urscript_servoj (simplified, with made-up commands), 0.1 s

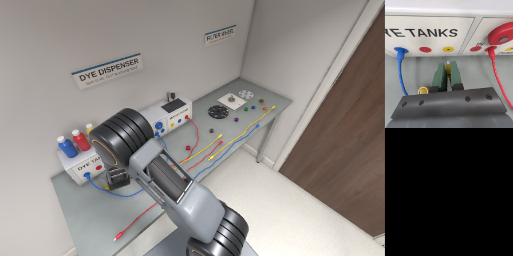R joints -20 43 117 30 -35 153, 577 136 66, 80 0 -60, 15 -97 21, 11. Torso joints 515. Base. Camera 6 117 747, 57 -43 -70, -60 -80 0
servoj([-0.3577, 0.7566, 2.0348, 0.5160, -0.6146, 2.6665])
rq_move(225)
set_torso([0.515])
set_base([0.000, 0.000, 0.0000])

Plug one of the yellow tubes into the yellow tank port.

servoj([-0.3523, 0.8122, 1.9928, 0.4703, -0.6891, 2.8013])
rq_move(255)
set_base([0.000, 0.000, 0.0005])
